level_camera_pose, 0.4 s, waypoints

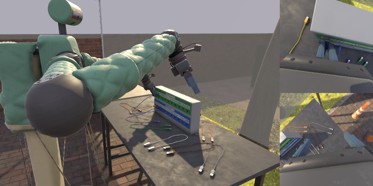R 215 187 732, 50 87 -3, -6 0 -100, 110. L 110 429 1443, 47 86 21, 41 0 -91, 13. Base. Camera 590, 0 28 96, 100 2 0
R554547433550587497494500400110 L528607611547586521541500409013 B500500500

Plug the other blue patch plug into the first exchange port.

R554547433550587498493501400110 L531607612548585521541500409000
